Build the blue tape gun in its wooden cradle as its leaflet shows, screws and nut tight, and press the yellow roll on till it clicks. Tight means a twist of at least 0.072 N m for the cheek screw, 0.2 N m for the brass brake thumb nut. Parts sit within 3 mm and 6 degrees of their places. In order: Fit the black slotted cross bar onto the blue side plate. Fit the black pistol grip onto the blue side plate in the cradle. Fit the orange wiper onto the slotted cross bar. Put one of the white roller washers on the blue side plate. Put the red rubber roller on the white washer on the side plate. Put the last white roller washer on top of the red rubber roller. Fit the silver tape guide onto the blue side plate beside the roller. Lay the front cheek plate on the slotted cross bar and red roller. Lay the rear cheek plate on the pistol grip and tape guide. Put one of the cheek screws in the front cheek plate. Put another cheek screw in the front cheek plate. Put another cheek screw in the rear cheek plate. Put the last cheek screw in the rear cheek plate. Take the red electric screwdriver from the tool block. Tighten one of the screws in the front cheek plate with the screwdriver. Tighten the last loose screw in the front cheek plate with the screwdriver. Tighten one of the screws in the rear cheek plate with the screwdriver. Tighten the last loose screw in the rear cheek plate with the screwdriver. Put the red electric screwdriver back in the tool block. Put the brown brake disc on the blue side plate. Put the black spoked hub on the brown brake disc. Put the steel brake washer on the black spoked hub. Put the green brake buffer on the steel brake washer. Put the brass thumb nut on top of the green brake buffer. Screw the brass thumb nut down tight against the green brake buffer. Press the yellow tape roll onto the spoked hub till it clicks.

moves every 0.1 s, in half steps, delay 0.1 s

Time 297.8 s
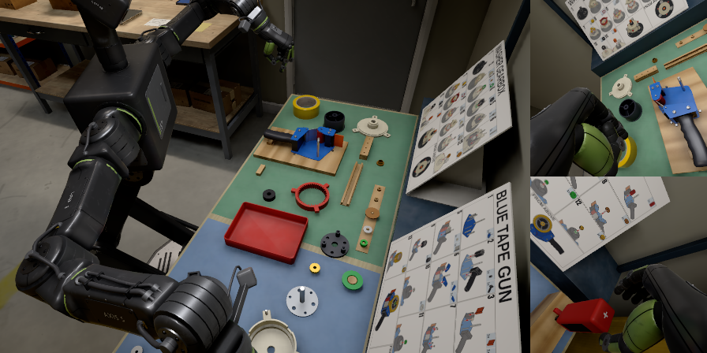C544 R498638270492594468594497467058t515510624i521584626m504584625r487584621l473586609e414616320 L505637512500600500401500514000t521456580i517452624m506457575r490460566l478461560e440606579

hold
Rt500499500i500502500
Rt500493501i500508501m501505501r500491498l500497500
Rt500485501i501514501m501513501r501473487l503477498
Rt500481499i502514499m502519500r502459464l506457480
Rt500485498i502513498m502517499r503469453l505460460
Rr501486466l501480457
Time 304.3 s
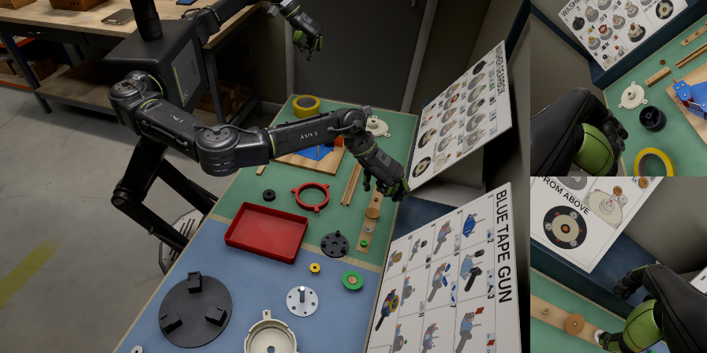C544 R565669404500600500589500454057t515511625i524582626m506582625r490540566l479539560e468618392 L530637530500600500407500538000t521456580i517452624m506457575r490460566l478461560e484606610

B514554460
B512549463
B511542468
B509535474
B506527480
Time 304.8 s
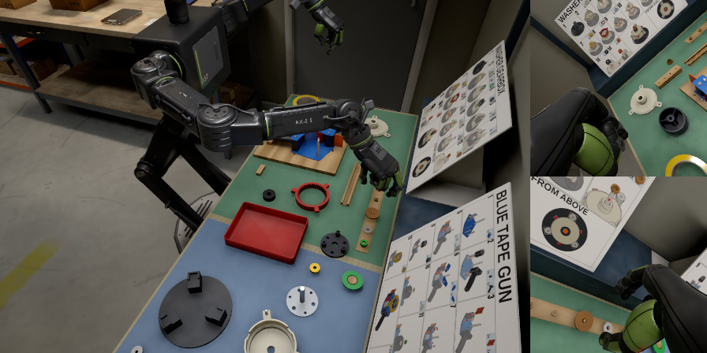C544 R563669408500600499581500442057t515511625i524582626m506582625r490540566l479539560e466618410 L548637538500600500414500551000t521456580i517452624m506457575r490460566l478461560e513606624

B504518486
B502508494
hold
hold
hold
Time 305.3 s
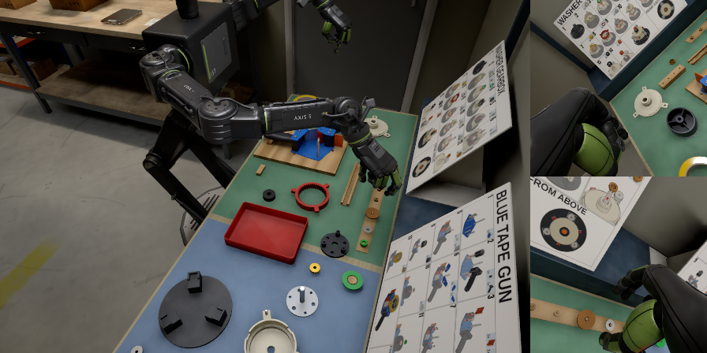C544 R563669409500600500579500438057t515511625i524582626m506582625r490540566l479539560e466618416 L553637540500600500416500555000t521456580i517452624m506457575r490460566l478461560e522605627

hold
hold
hold
hold
hold
